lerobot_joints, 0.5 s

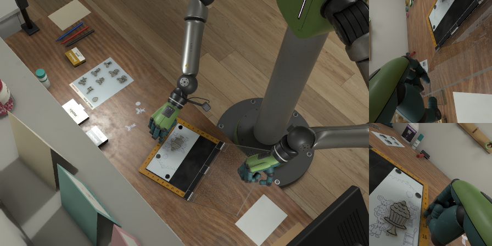R joints 57 -1 -98 55 -9 -26 87, 627 176 20, 35 24 -90, 74 52 43, 0, tips 21 44 80, 17 48 125, 6 44 74, -10 40 66, -22 38 59. L joints -27 48 22 122 -142 57 149, 413 473 135, 25 50 -83, -84 53 7, 16, tips 16 -25 106, 17 -68 108, 6 -43 74, -10 -40 66, -21 -39 60. Camera 821 882 1479, -18 -45 -88, -94 33 2
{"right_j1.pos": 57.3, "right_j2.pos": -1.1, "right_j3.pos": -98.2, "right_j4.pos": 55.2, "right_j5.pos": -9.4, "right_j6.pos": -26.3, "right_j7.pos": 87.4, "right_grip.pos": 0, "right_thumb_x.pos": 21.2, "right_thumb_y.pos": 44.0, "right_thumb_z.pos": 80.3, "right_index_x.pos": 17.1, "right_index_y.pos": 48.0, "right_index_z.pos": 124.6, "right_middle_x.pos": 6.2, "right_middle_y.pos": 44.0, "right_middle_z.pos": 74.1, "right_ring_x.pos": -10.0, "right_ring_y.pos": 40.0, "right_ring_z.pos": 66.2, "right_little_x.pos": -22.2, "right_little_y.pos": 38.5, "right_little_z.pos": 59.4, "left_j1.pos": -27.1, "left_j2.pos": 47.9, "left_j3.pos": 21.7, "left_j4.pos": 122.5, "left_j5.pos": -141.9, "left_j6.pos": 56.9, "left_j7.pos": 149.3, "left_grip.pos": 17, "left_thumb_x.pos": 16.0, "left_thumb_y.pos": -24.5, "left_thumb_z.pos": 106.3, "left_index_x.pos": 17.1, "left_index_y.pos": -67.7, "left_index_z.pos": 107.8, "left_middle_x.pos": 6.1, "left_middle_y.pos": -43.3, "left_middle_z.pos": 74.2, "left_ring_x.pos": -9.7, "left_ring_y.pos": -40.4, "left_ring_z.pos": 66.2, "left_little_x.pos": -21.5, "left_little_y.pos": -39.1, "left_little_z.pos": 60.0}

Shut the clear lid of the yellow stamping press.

{"right_j1.pos": 56.3, "right_j2.pos": -2.5, "right_j3.pos": -98.5, "right_j4.pos": 51.7, "right_j5.pos": -9.8, "right_j6.pos": -24.6, "right_j7.pos": 87.7, "right_grip.pos": 0, "right_thumb_x.pos": 21.5, "right_thumb_y.pos": 44.7, "right_thumb_z.pos": 79.7, "right_index_x.pos": 16.7, "right_index_y.pos": 50.9, "right_index_z.pos": 125.1, "right_middle_x.pos": 6.2, "right_middle_y.pos": 43.9, "right_middle_z.pos": 74.0, "right_ring_x.pos": -9.5, "right_ring_y.pos": 39.8, "right_ring_z.pos": 66.7, "right_little_x.pos": -22.2, "right_little_y.pos": 38.5, "right_little_z.pos": 59.3, "left_j1.pos": -4.4, "left_j2.pos": 52.6, "left_j3.pos": 1.0, "left_j4.pos": 126.7, "left_j5.pos": -152.6, "left_j6.pos": 78.4, "left_j7.pos": 151.6, "left_grip.pos": 1, "left_thumb_x.pos": 23.0, "left_thumb_y.pos": -33.5, "left_thumb_z.pos": 103.4, "left_index_x.pos": 16.6, "left_index_y.pos": -67.7, "left_index_z.pos": 107.8, "left_middle_x.pos": 6.1, "left_middle_y.pos": -43.4, "left_middle_z.pos": 74.3, "left_ring_x.pos": -9.7, "left_ring_y.pos": -40.5, "left_ring_z.pos": 66.3, "left_little_x.pos": -21.3, "left_little_y.pos": -39.1, "left_little_z.pos": 60.1}
